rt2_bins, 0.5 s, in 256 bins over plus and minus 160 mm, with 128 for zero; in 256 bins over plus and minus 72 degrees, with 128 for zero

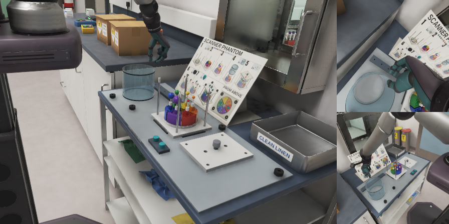R 527 354 957, -31 -2 -95, 95 8 -31, 16, tips 15 30 124, 24 61 125, 6 61 125, -10 40 65, -22 39 59. Base. Camera 48 -814 1317, 39 81 -44, 91 -41 6

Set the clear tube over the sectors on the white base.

0 128 131 117 128 130 128 208 128 126 129 128 130 129 128 130 129 128 128 129 128 129 129 128 128 128
